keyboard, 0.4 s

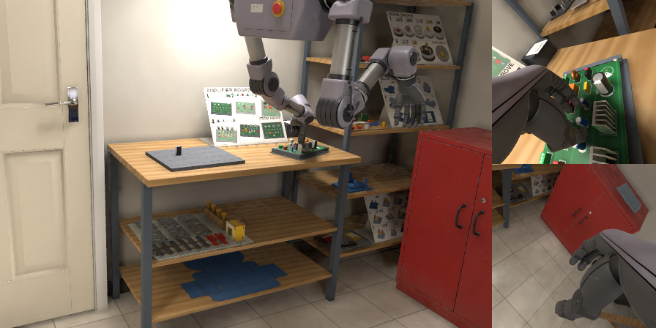R 542 281 1610, -11 98 -19, 69 21 69, 60, tips 15 9 125, 24 84 126, 5 84 125, -14 85 122, -36 84 110. L 287 504 2215, 1 100 5, -18 5 -98, 32, tips 15 -24 124, 23 -72 125, 5 -70 125, -11 -40 65, -27 -37 59. Base. Camera 564, 2 27 96, 100 -6 0

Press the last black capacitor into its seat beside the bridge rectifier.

L> a1 r43 thumb 0 0 1 index 0 4 0 ring 0 0 1
